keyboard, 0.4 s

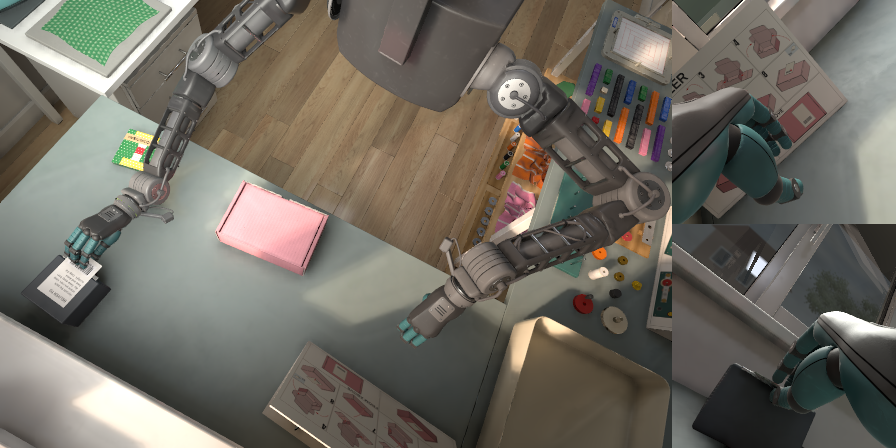R -451 956 235, -48 46 -75, -25 -89 -39, 5, tips 15 37 125, 21 58 126, 4 57 126, -13 60 122. L 276 861 105, -3 100 -5, 71 6 71, 36, tips 15 -21 125, 21 -72 125, 4 -72 126, -13 -73 122. Base. Camera 1814, 12 93 34, 99 -13 0

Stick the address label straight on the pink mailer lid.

R> x5 thumb 0 8 -3 index 0 -4 -1 middle 0 -2 0 ring 0 -9 0
